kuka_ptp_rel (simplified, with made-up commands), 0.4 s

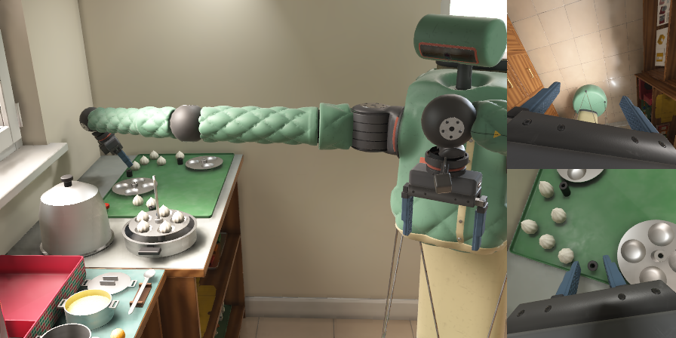R joints 96 62 101 39 -131 -95 -65, 152 -1176 64, -41 29 -86, 57 82 0, 42. L joints 112 43 -91 110 110 -97 68, 685 132 323, 0 0 -100, 0 -100 0, 110. Torso joints 528. Base. Camera 1647 388 830, -77 -52 -36, -54 84 -5

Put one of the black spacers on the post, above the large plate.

R: PTP_REL {A1 -3.57, A2 0.49, A3 3.52, A4 -0.89, A5 0.73, A6 1.03, A7 0.93}
L: PTP_REL {A1 -0.02, A2 0.06, A3 0.00, A4 0.02, A5 -0.01, A6 0.02, A7 -0.04}
